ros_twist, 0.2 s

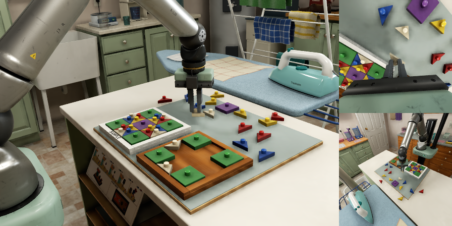R 610 77 73, 0 0 -100, 66 -75 0, 12. Base. Camera 35 -686 473, 49 78 -40, 83 -56 -7

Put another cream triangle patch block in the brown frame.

twist: {linear: {x: -0.088, y: -0.215, z: 0.035}, angular: {x: 0.00, y: 0.00, z: 0.00}}
gripper: {position: 0.000}
cmd_vel: {linear: {x: 0.000, y: 0.000}, angular: {z: 0.00}}
